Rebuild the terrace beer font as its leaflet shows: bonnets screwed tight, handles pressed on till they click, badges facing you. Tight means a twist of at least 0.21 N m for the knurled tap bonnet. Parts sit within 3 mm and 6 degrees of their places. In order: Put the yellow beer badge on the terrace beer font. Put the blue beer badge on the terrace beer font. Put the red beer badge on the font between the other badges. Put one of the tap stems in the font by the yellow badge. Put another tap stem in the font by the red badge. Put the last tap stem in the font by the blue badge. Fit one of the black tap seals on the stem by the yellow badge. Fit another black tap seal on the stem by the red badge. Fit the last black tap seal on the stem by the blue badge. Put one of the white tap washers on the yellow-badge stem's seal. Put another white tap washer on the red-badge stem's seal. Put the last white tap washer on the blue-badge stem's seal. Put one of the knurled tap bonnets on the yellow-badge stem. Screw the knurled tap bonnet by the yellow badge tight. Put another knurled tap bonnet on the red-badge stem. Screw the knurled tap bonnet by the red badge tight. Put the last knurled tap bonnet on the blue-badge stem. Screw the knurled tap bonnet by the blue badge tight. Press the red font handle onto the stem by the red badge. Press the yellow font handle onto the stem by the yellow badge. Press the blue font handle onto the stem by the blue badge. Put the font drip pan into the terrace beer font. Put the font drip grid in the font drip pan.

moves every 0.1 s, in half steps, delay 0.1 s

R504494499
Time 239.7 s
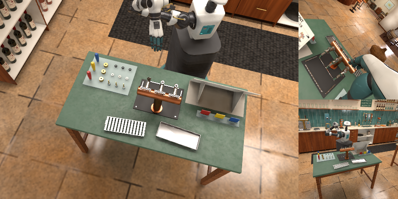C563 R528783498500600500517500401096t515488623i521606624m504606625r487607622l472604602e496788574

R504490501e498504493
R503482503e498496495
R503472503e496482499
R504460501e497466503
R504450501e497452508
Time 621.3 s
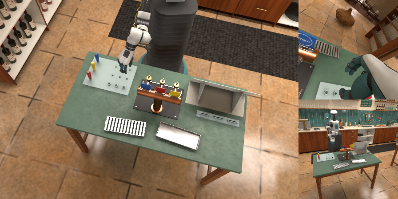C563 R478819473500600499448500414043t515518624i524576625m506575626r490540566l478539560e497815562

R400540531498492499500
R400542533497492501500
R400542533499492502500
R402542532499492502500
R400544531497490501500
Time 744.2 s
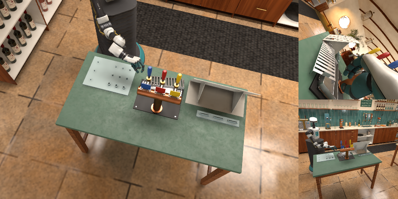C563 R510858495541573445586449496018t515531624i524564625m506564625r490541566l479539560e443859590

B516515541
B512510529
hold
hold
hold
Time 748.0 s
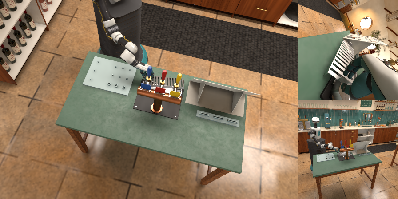C563 R519874491525584452596473504018t515531624i524564625m506564625r490541566l479539560e451857581

R499500502
Rt500499500
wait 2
R501500503
R501502503501500498500t501498500
hold
Rt502498501
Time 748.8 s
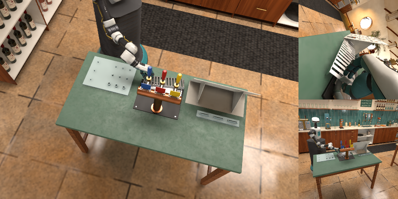C563 R519875491526584452596473504017t514531624i524564625m506564625r490541566l479539560e451857581

Rt502497501
hold
Rt502499501i500498500m500498500
Rt501503501i500495500m500495500
hold
Rt501505500i500495500m500495500
Rt501505500i500495500m500495500
Rt502505500i500495500m500495500
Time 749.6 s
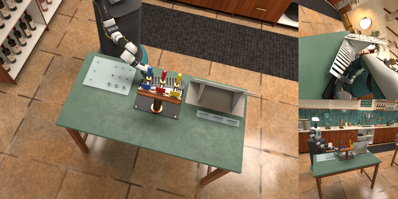C563 R519875491526584452596473504008t513535624i524558625m506558625r490541566l479539560e451857581

Rt502505500i500495500m500495500
Rt502501500i500496500
Rt502509497i499496498m499496498r500500499l500500499
Rt503516493i498493496m499493495r500500497l501500497
Rt504522491i497492496m499491494
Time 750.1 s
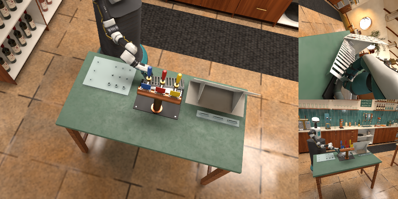C563 R519875491526584452596472504000t513538625i524553626m506554626r490541566l479539560e451857581

Rt503516494i498494497m500493496r500500497
Rt503512496i499494498m500494497r500500497l501500497
hold
Rr500500497
Rr499500497l500500498
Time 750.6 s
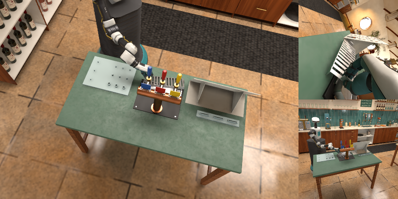C563 R519876491526584452596472504000t514540624i524553625m507554625r491540561l480539555e451857581

R499496502
R499494502501498496500r500501497l500501498
R498492499505496491500
R498490499508496488500
R496486499510496484500r499501499l500501499
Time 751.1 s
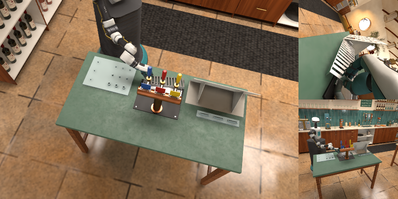C563 R519875491530584455595469505000t514540624i524553625m507554625r491541557l479540552e449857579

R498486499512496483500
R497486497513496481500
R497484497514496479500t502513495m499492496r500501499l500501499
R495486496514496479500t503515494i498494497m499490495
R495486496514496477500t504517493i498493497m498489494r500501499
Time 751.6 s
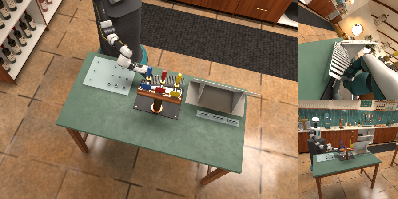C563 R519873490543583465589455504000t513540624i524553625m507556626r490542557l478541551e444855575

R496488499516496478500t504518493m498487493
R496488499514498479500
R499488497513498481500t505517493i498492497
R498490499510498482500
R498488499510498484500
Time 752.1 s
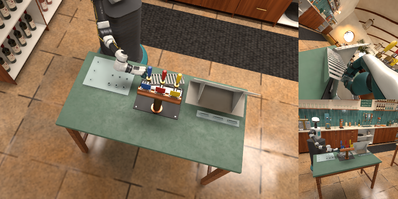C563 R518870489560577477579438499000t512541623i523554625m506557626r490543556l478542551e438852570

R498486499507500486500
R498482499505500487500
R499482504503500491500t507516494i498491496m499485492
R499482504503500492500
R501480504500500494500
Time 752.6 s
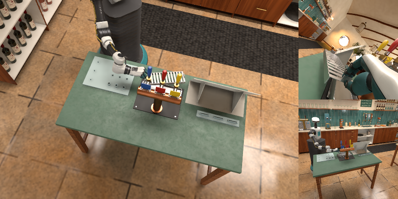C563 R518867488567572481572431496000t512541623i523554625m506557627r490543556l478542551e436852569

R499480502500500494500
R499482504
R501486504499500496500m499484491
R501488504
hold
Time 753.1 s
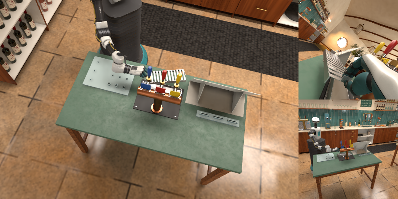C563 R518864488570569481570428495000t512541623i523554625m505557627r490543556l478542551e435852569

hold
hold
hold
hold
R501496504
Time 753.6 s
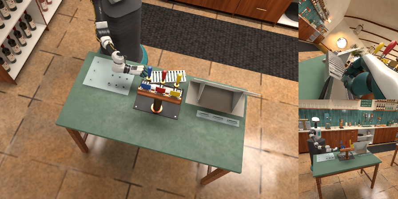C563 R518864488570569481570428495000t512541623i523554625m504557626r490543556l478542551e435852568

hold
hold
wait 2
R497496501501502498500
R495496496501506498500
R492496493499508497500
